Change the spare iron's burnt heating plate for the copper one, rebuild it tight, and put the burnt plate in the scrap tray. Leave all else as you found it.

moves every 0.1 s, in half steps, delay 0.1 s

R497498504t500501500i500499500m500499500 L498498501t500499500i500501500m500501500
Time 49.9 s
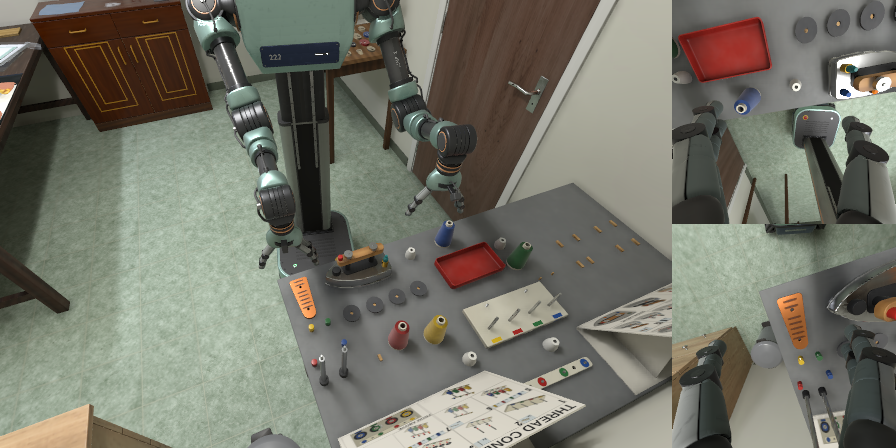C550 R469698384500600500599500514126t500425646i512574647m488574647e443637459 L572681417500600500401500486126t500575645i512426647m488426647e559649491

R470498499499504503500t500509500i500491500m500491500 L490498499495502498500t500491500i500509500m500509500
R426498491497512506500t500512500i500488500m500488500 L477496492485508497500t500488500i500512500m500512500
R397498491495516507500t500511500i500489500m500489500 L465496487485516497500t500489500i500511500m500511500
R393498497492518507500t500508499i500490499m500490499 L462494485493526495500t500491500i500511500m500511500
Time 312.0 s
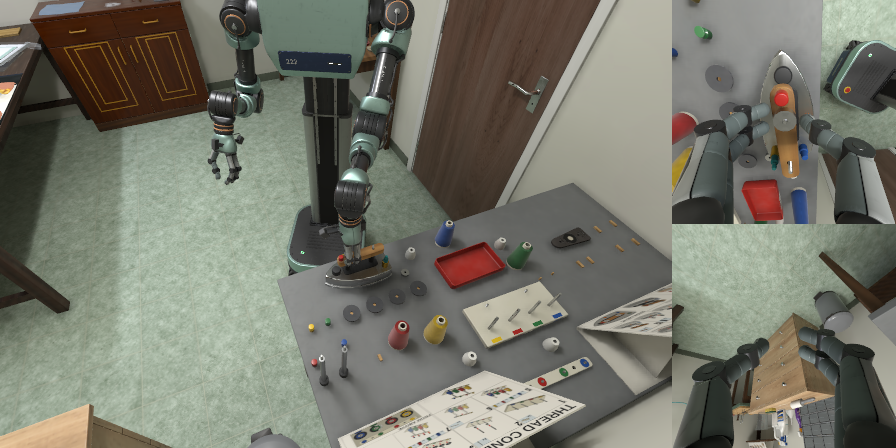C550 R408692463485591462588495453032t500475645i512524647m488524647e418674556 L511705396501600500478500598033t500526646i512476647m488476647e527652474

L501498502498452501500
L502498503500426500500
L502498503500418500500
L501498502500418500500
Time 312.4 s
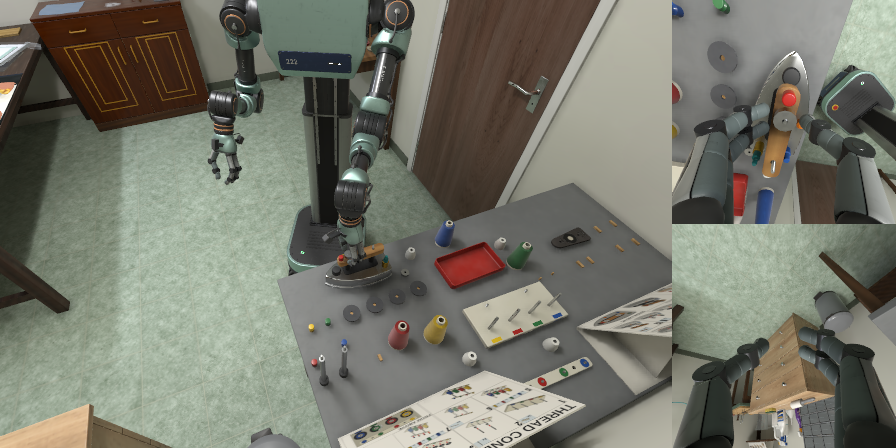C550 R408692463485591462588495453032t500475645i512524647m488524647e418674556 L511705396501600500437501578033t500526646i512476647m488476647e527652474

L501498502498416501500
L501498502498432501500
L499498503500466500500
hold
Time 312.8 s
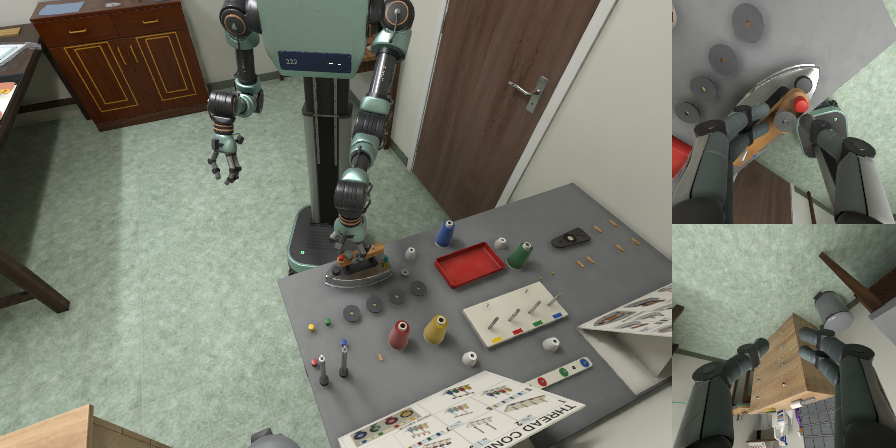C550 R408692463485591462588495453032t500475645i512524647m488524647e418674556 L511705396500600499409501542033t500526646i512476647m488476647e527653474

hold
hold
Lt500492500i500508500m500508500
Lt500496499i500502499m500502499
Lt500486496i500511497m500511497
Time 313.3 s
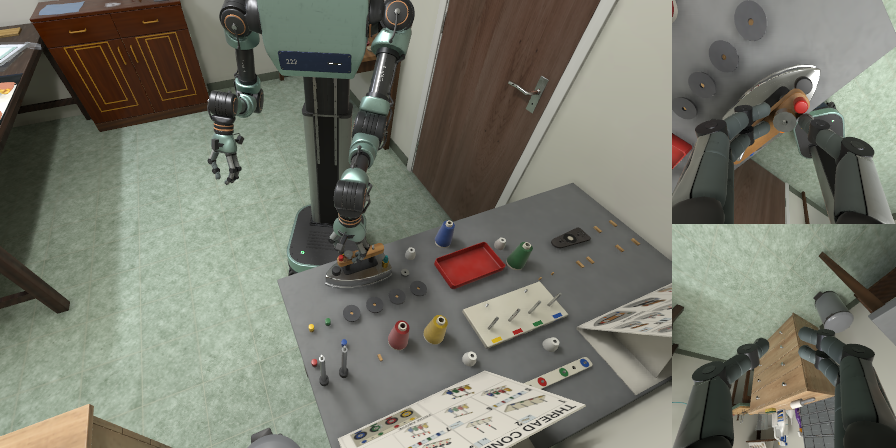C550 R408692463485591462588495453032t500475645i512524647m488524647e418674556 L511705396501600499409501541027t500523646i512479647m488479647e527652474

Lt500499500i500505500m500505500
Lt500501501i500503501m500503501
Lt500496499i500501500m500501500
Lt500481492i500511495m500511495
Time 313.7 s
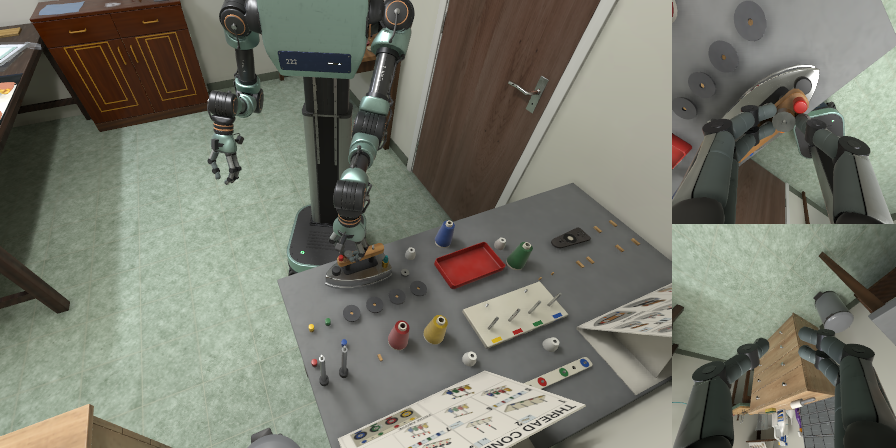C550 R408692463485591462588495453032t500475645i512524647m488524647e418674556 L511705396501600499409501541020t500521646i512484646m488483647e527652474

Lt500468483i500520490m500521490
Lt500466480i500523488m500523488
Lt500467481i500524489m500524489
hold
hold
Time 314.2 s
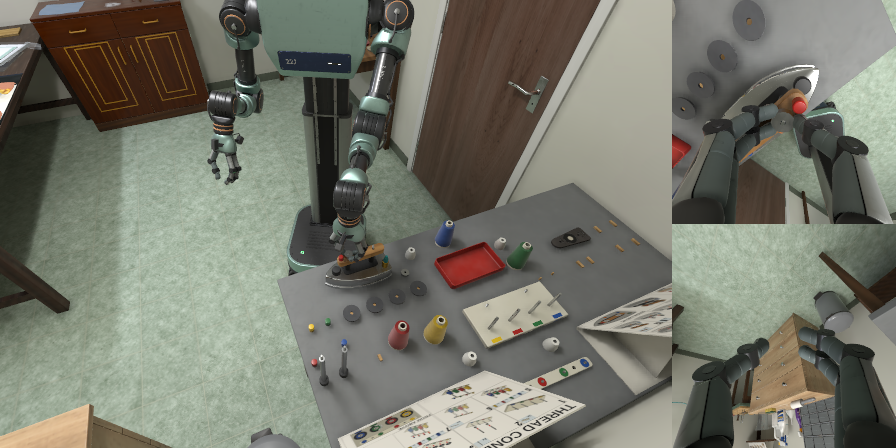C550 R408692463485591462588495453032t500475645i512524647m488524647e418674556 L510706396501600500409501541015t500517644i512486645m488485645e527652474

L504496500500508500500
L504496500500524500500
L505496502500538500500
L505496502500544500500
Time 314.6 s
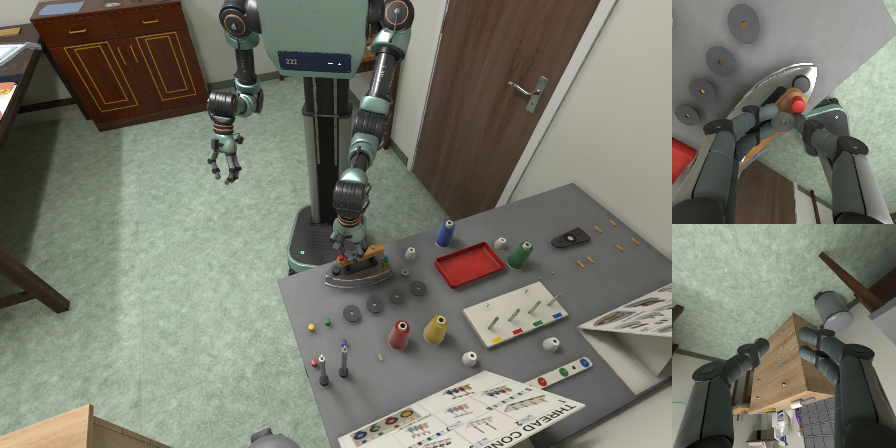C550 R408692463485591462588495453032t500475645i512524647m488524647e418674556 L510706396501600500414501551015t500517644i512486645m488485645e527652474

L504496500500538500500
L504496500500526500500
L505496502498518501500
L501498502500498500500
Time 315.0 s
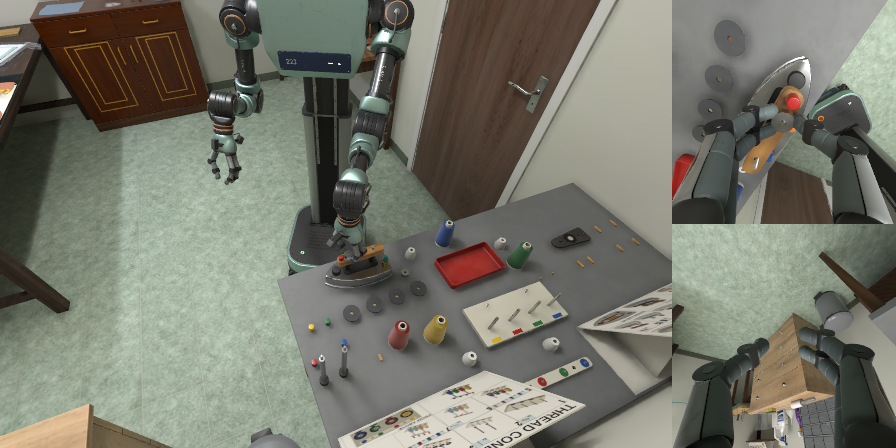C550 R408692463485591462588495453032t500475645i512524647m488524647e418674556 L510706396501600500428500569015t500517644i512486645m488485645e527652474

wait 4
Lt500474486i500520491m500519492
L504496503t500489496i500508497m500508497
L504494503t500501500i500499500m500499500
L503492501t500502500i500498500m500498500
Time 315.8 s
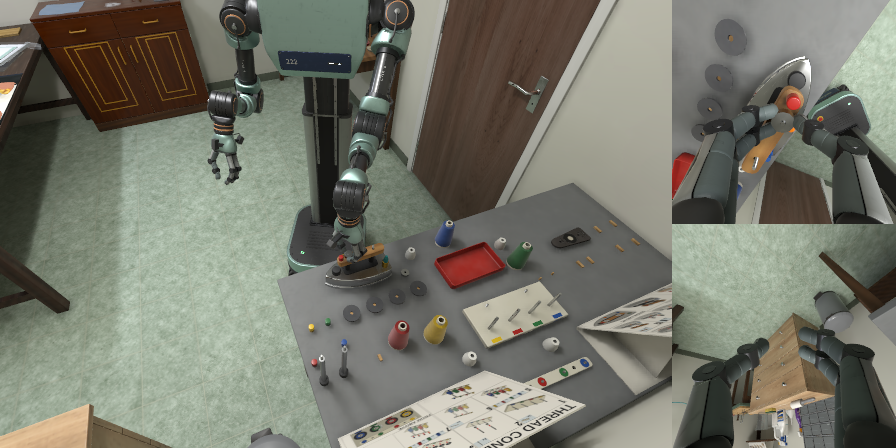C550 R408692463485591462588495453032t500475645i512524647m488524647e418674556 L510705396501600500426501568015t500518644i512485645m488485645e527652474

L501478502t500502500i500497500m500497500
L504464503500498500500t500503500i500496500m500496500
L514458504500488500500t500505500i500493500m500494500
L531460506500474500500i500494501m500494501
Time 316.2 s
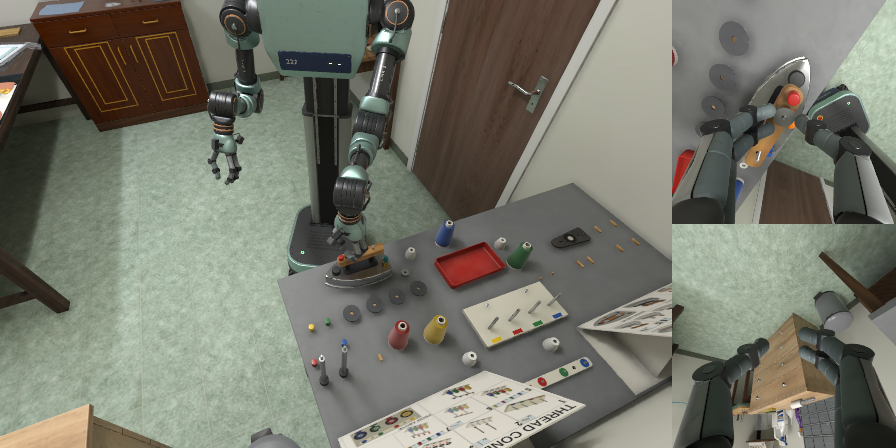C550 R408692463485591462588495453032t500475645i512524647m488524647e418674556 L511702396501600500426501567022t500521645i512482645m488482646e527652473

L560476506501450502500t500503501i500495501
L589494508501426502500m500497501
L605506508500412500500
L611508510500404500500i500499500
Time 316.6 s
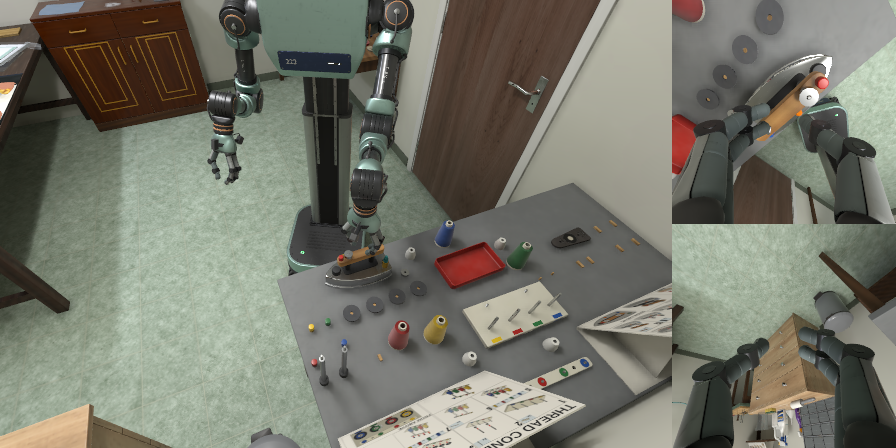C550 R408692463485591462588495453032t500475645i512524647m488524647e418674556 L526697397500600500404500529032t500526646i512476646m488476646e538655474

L611510510498402501500
L606518510500406500500
L586544507500422500500t500501500
L567570506500440500500
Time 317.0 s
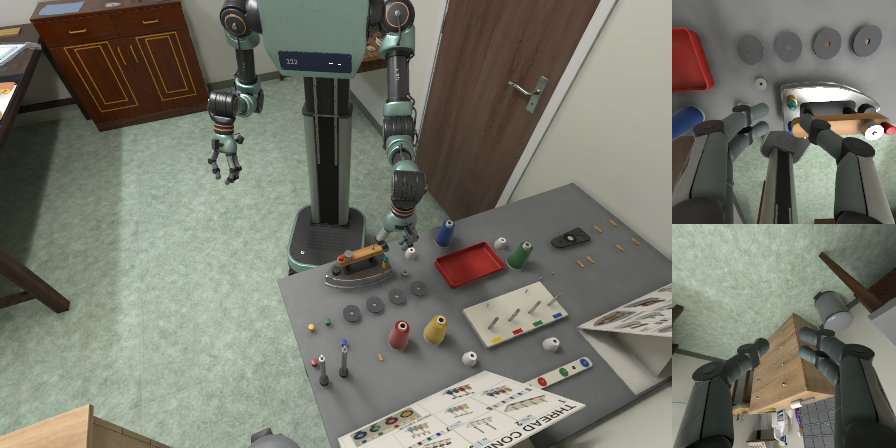C550 R408691463485591462588495453032t500475645i512524647m488524647e418674556 L547700398500600500406500467033t500526646i512475646m488475647e552657476

L544588505500462500500
L518586504500484500500
L504570503
L498544501497498499500
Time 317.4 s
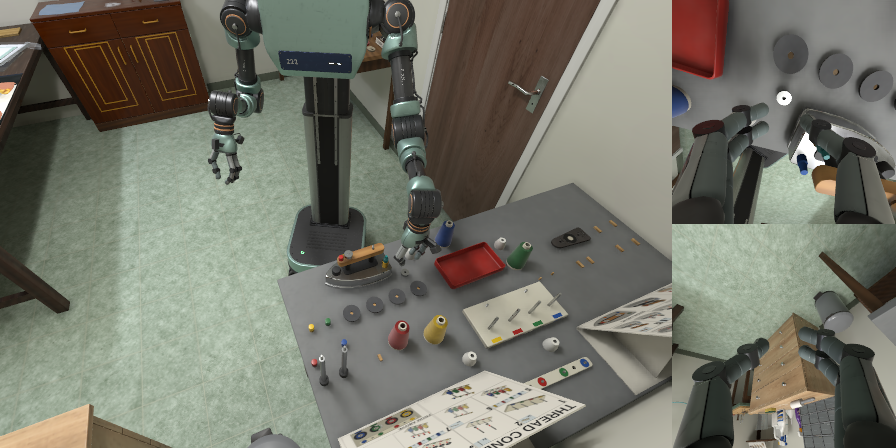C550 R409691463485591462588495453032t500475645i512524647m488524647e418674556 L557719399499600501421500439034t500526646i512475646m488475647e557658478

L498520501
L502506503
L501498502
hold
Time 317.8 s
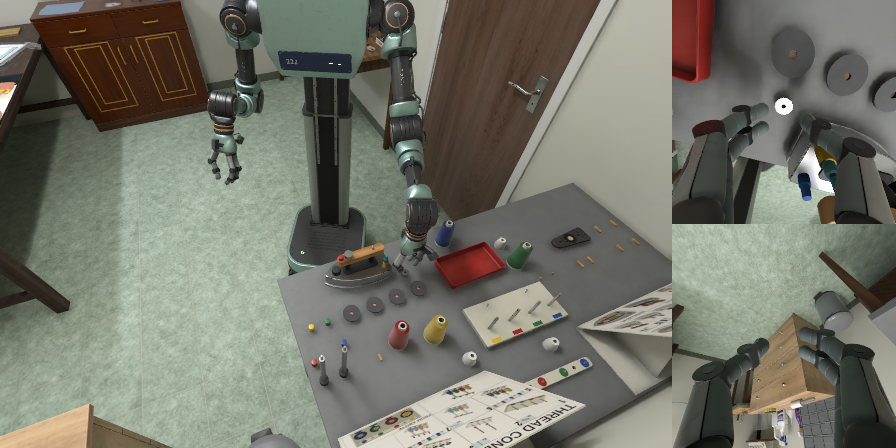C550 R408692463485591462588495453032t500475645i512524647m488524647e418674556 L557724399500600500421500439034t500526646i512475646m488475647e557658478

hold
hold
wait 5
L499508503t500505500i500494500m500494500
L499520503
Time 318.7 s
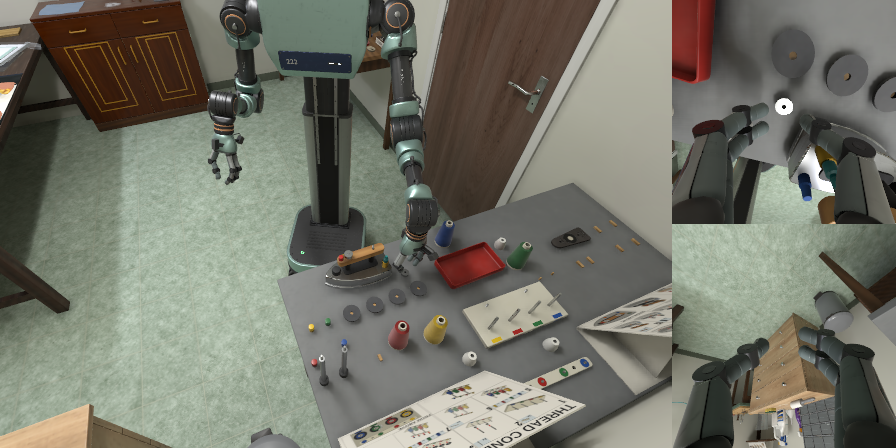C550 R408692463485591462588495453032t500475645i512524647m488524647e418674556 L557724398500600500421500439034t500526646i512475646m488475647e557658478

L500534500
L500538500
L499534503
L499524503
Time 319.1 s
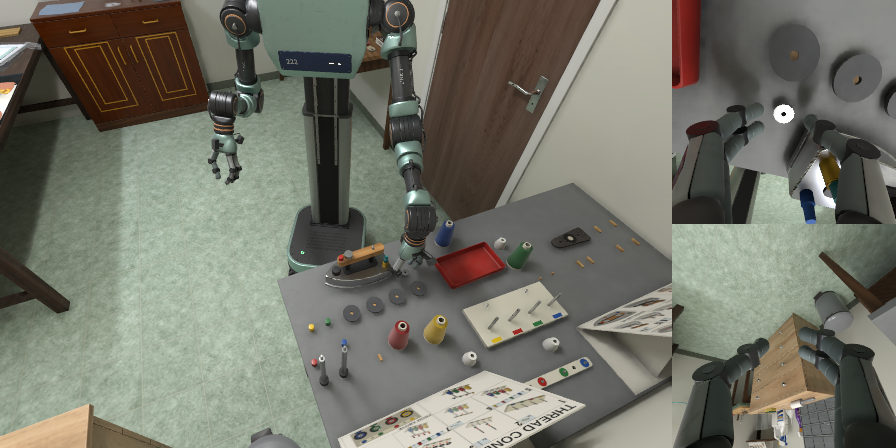C550 R408692463485591462588495453032t500475645i512524647m488524647e418674556 L557731398500600500421500439044t500531646i512470646m488470647e555657476

L499512503
hold
hold
hold
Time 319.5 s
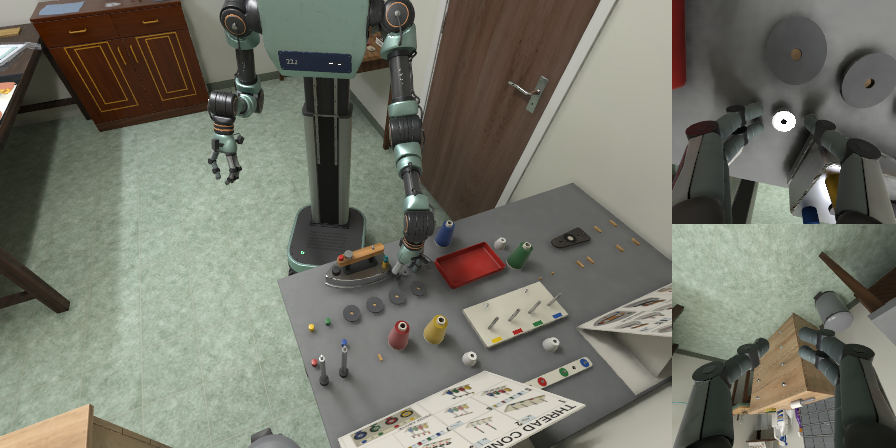C550 R408691463485591462588495453032t500475645i512524647m488524647e418674556 L557734398500600500421500439045t500531646i512469646m488469647e555657476

Lt500491500i500508500m500509500
Lt500488500i500512500m500512500
Lt500487500i500512500m500512500
Lt500489500i500512500m500512500
Lt500494500i500505500m500505500
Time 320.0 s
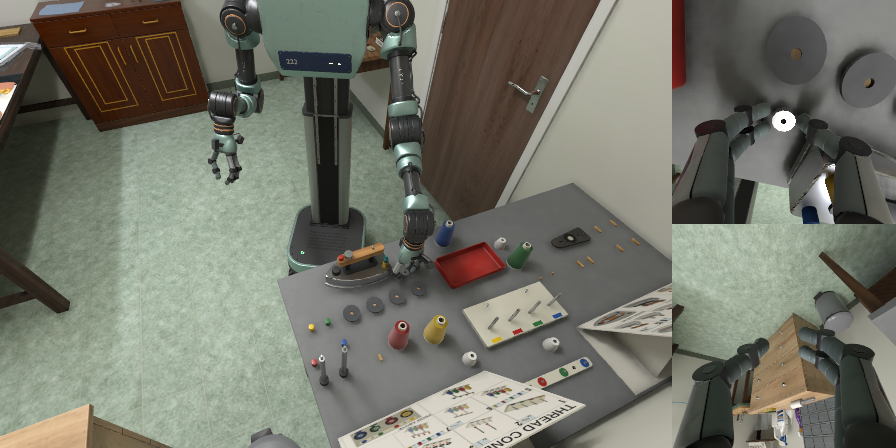C550 R408692463485591462588495453032t500475645i512524647m488524647e418674556 L557734398500600500421500439025t500521646i512479647m488479647e555657476

Lt500499500i500500499
Lt500491496i500506497m500507497
Lt500482492i500513495m500513495
Lt500479490i500516495m500515494
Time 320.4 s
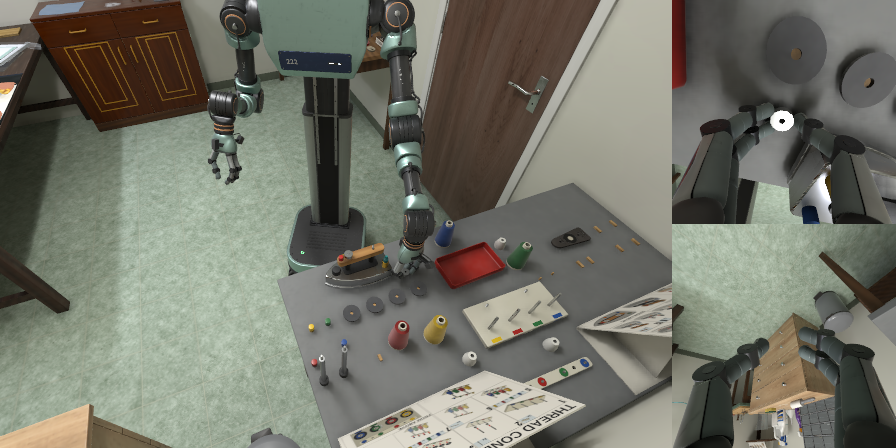C550 R408692463485591462588495453032t500475645i512524647m488524647e418674556 L557734398500600500421500439019t500518646i512482646m488483647e555657476

Lt500484493i500513496m500512495
L501488502t500484493m500513495
L501472502i500514495
L499450503502502499500
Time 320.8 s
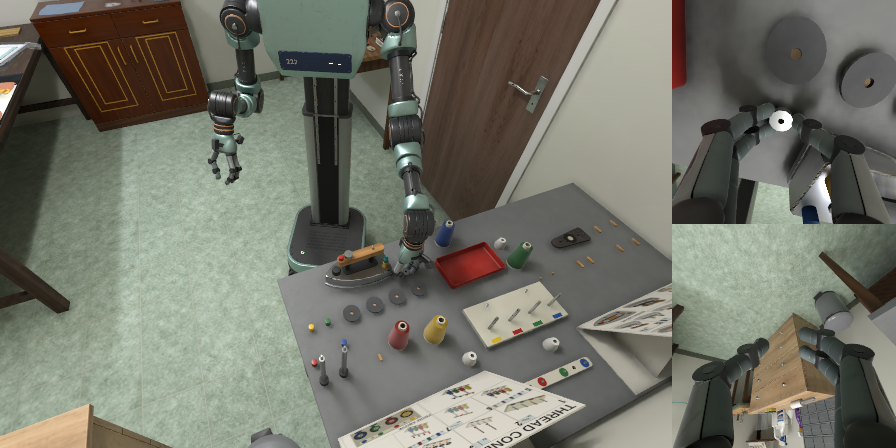C550 R408692463485591462588495453032t500475645i512524647m488524647e418674556 L557733398500600500421500439016t500516645i512482646m488483647e555657477

L497424504
L493406504500510500500t500483493i500515495m500514495
L485398506500524500500t500481492i500516494m500515494
L475402509500540500500t500479490i500518493m500517493
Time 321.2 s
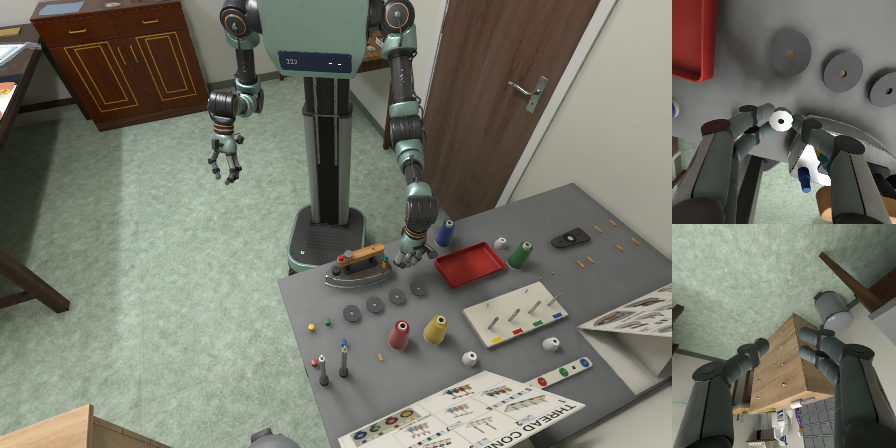C550 R408692463485591462588495453032t500475645i512524647m488524647e418674556 L556719399500600500419500442016t500516645i512482646m488484647e557658478

L465412510502556499500t500478489i500519492m500518492
L458434512502564499500
L456456511501568502500
L459478513501566502500
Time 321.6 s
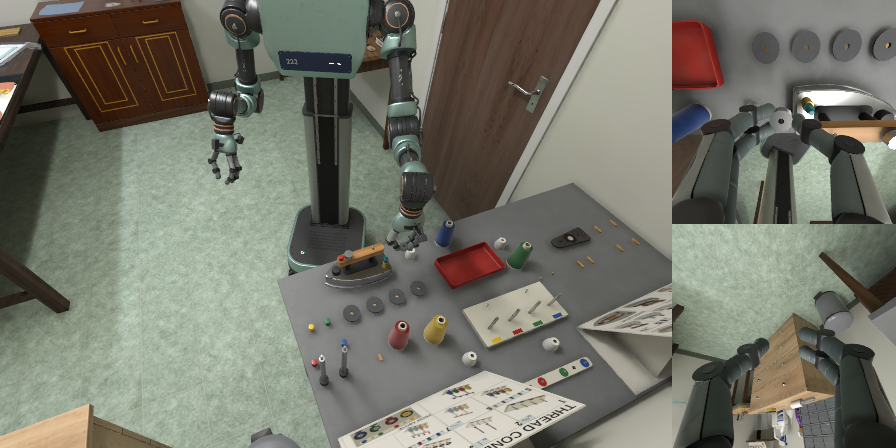C550 R408691463485591462588495453032t500475645i512524647m488524647e418674556 L549700400500600500403500476015t500516645i512482646m488484646e554659478

L458490514500568500500
L458496514500566500500
L458498514502568499500
L461498512502562499500
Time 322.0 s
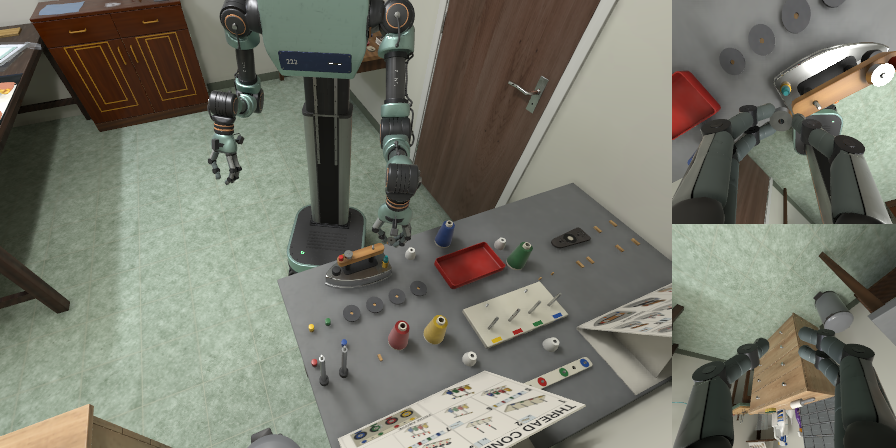C550 R408692463485591462588495453032t500475645i512524647m488524647e418674556 L540698403500600500404500526015t500516645i512482646m488484646e547660480

L466500509500550500500
L477500508500538500500
L483498507500528500500
L491496505499516503500
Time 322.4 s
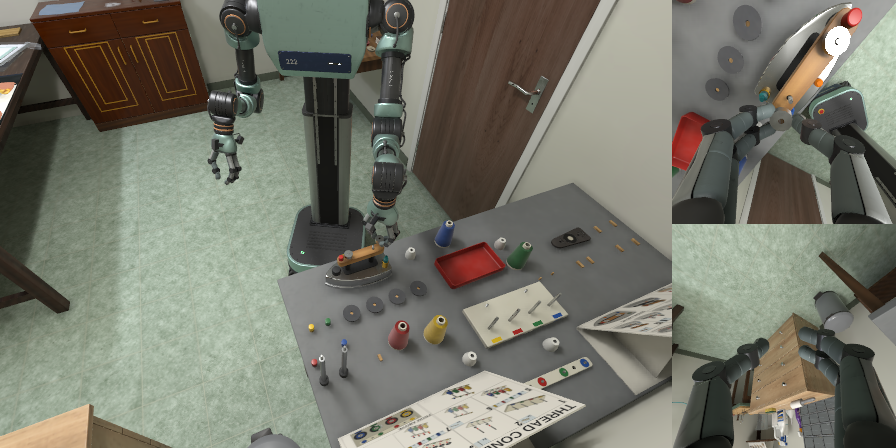C550 R408692463485591462588495453032t500475645i512524647m488524647e418674556 L533698405501600500421500561015t500516645i512482646m488484646e541661481

hold
L501498502500500500500
hold
hold
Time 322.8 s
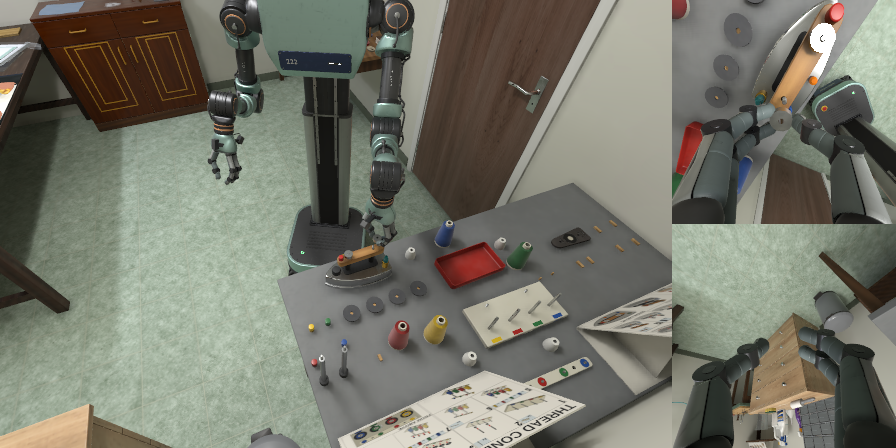C550 R408692463485591462588495453032t500475645i512524647m488524647e418674556 L531698405500600500426500567015t500516645i512482646m488484646e541661481

hold
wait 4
L492502498
L483506494
L486510496
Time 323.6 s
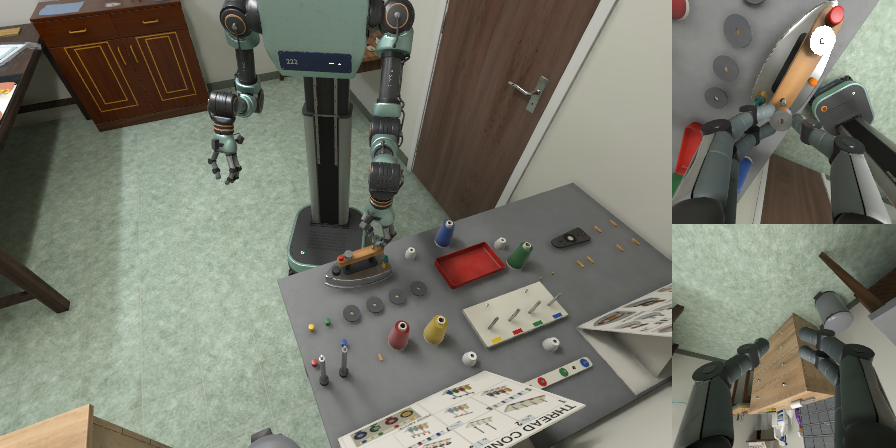C550 R408691463485591462588495453032t500475645i512524647m488524647e418674556 L530698405500600500425500567015t500516645i512482646m488484646e540661481

L496512500
L501508502
hold
hold
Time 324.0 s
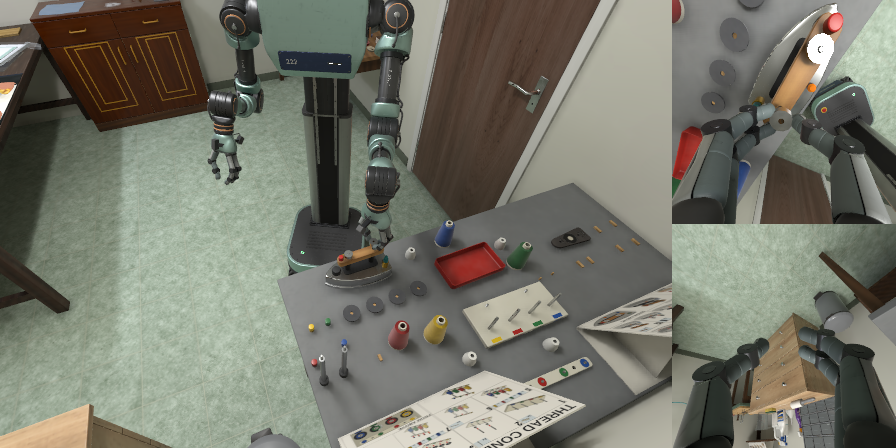C550 R408692463485591462588495453032t500475645i512524647m488524647e418674556 L529700404500600500425500567015t500516645i512482646m488484646e539660481

hold
hold
L501502502
L501506502
L499510503
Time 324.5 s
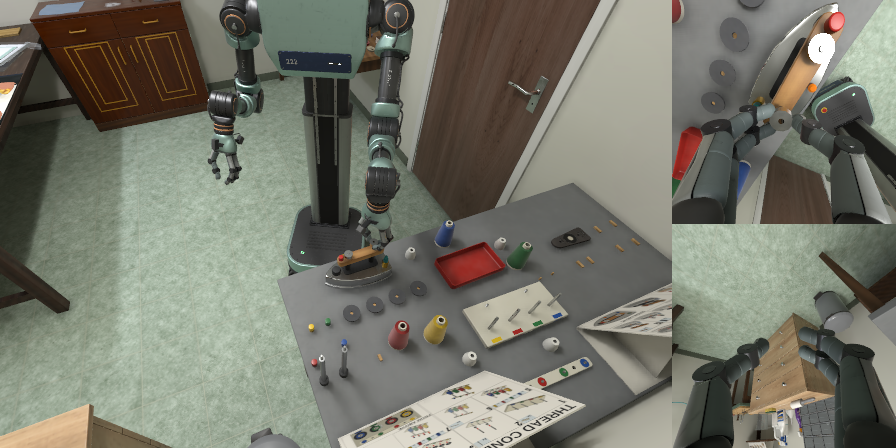C550 R408692463485591462588495453032t500475645i512524647m488524647e418674556 L529701404500600500425500567015t500516645i512482646m488484646e539660481

L499510503
L499508503
L500508504
L502510503
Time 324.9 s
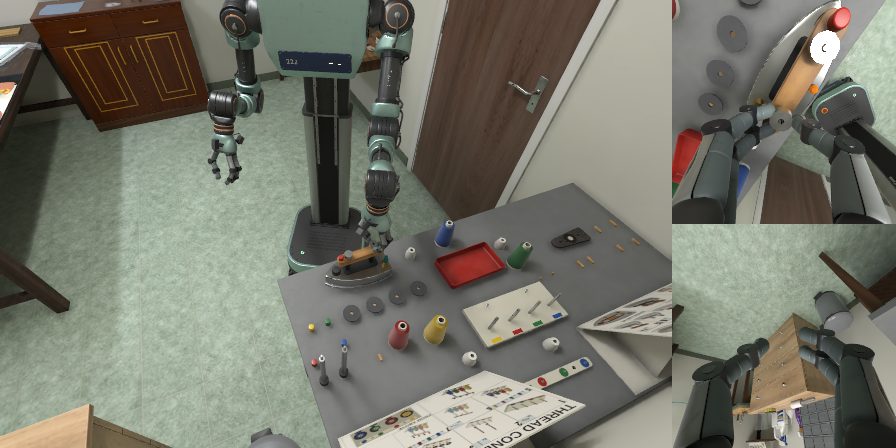C550 R408692463485591462588495453032t500475645i512524647m488524647e418674556 L529703404500600500425500567015t500516645i512482646m488484646e539661481

L501510502
hold
L499496503
hold
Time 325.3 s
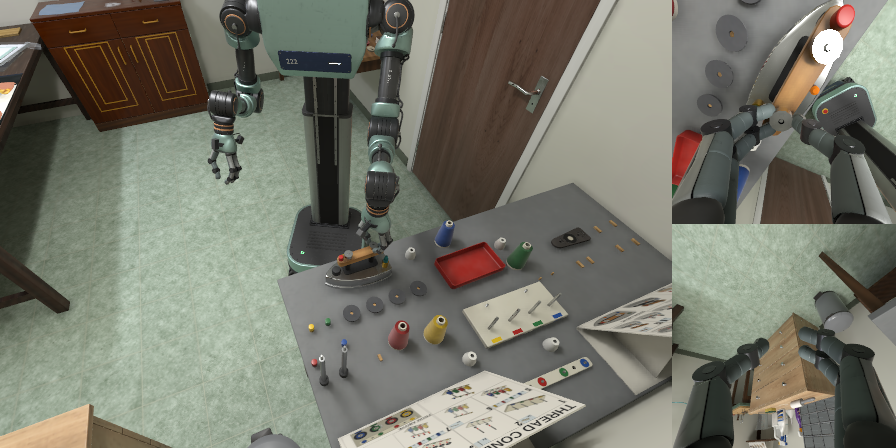C550 R408692463485591462588495453032t500475645i512524647m488524647e418674556 L529704404500600500425500567015t500516645i512482646m488484646e539661481

hold
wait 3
Lt500488495i500511496m500510497
L500496504t500499500i500501500m500501500
L500494504t500501500i500499500m500499500
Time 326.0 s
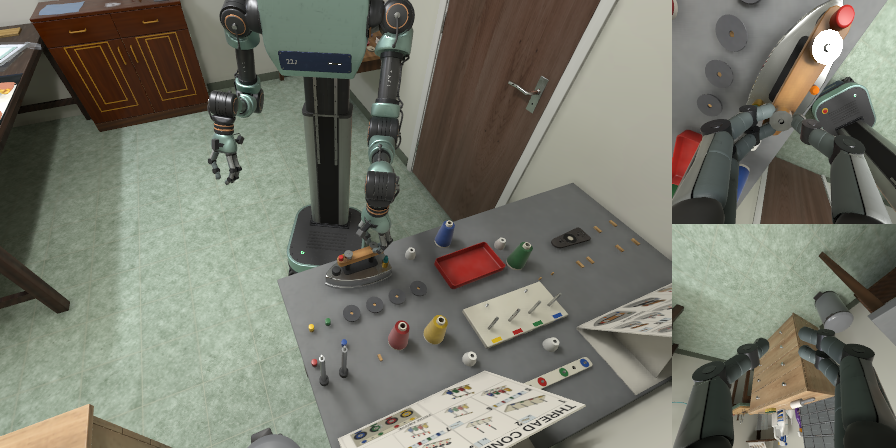C550 R408692463485591462588495453032t500475645i512524647m488524647e418674556 L529704404500600500425500567015t500516645i512482646m488484646e539661481

L499494503t500502500i500498500m500498500
L501486502t500503499i500497499m500497499
L503476501t500508500i500494500m500494500
L503472498i500493500m500493500
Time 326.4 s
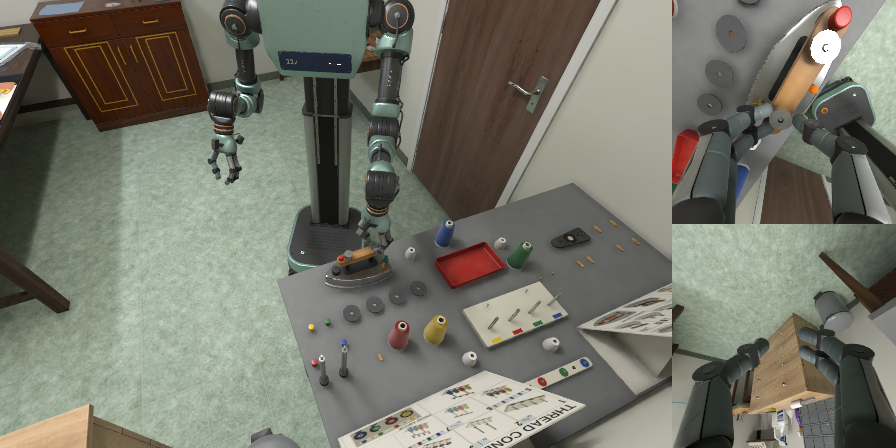C550 R408692463485591462588495453032t500475645i512524647m488524647e418674556 L529703404500600500425500567021t500518645i512479646m488481647e539661481

L503476496i500497500m500495500
L502486499m500498500
Li500501500
Lt500501500
